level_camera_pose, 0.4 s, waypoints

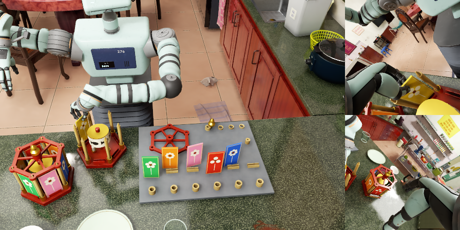R -576 682 919, 0 100 0, 8 0 -100, 81, tips 13 -10 103, 18 89 104, 3 90 105. L -365 876 922, -4 100 2, 87 5 -49, 2, tips 14 -34 103, 18 -48 104, 3 -48 103. Base. Camera 1036, 0 68 73, 100 0 0
R356670480500600500508500400081t500500500i500500500m500500500 L409719480496600502587505451002t500500500i500500500m500500500 B500500500

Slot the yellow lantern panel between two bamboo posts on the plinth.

L409725481496600502587505451000t500496499i500502499m500502499
